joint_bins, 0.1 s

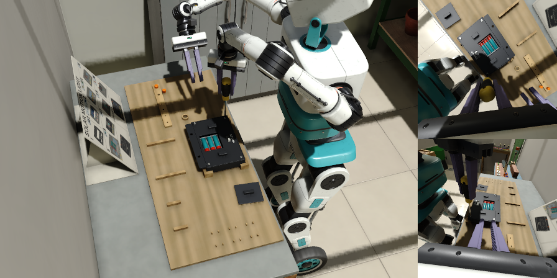R joints 76 68 -74 102 -49 71 -67, 427 -177 1048, -6 76 -64, 100 8 0, 20. L joints 134 -5 -113 94 -44 67 146, 338 -81 1064, 0 0 -100, 91 -41 0, 33. Torso joints 394. Base. Camera 665 1165 2312, -13 -63 -76, -98 20 0

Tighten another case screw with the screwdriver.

128 128 128 128 128 128 128 40 128 128 128 128 128 128 128 1 128 128 128 128
